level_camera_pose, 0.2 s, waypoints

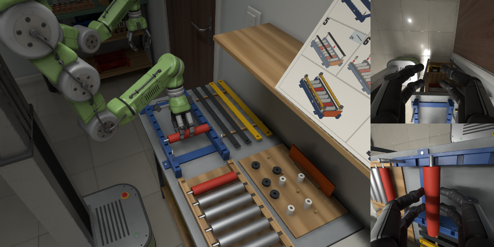R -35 721 722, 15 92 -37, -35 40 85, 25, tips 18 -20 146, 18 21 146, -18 21 146, -18 -20 146. L -254 629 1256, 0 100 0, 92 0 39, 33, tips 18 25 147, 18 -25 147, -18 -25 147, -18 25 147. Base. Camera 799, -3 68 73, 100 5 0
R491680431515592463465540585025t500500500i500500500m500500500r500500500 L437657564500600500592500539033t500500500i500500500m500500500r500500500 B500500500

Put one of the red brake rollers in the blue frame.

R491681431515592464465539585010t500525489i500466483m500466483r500533484
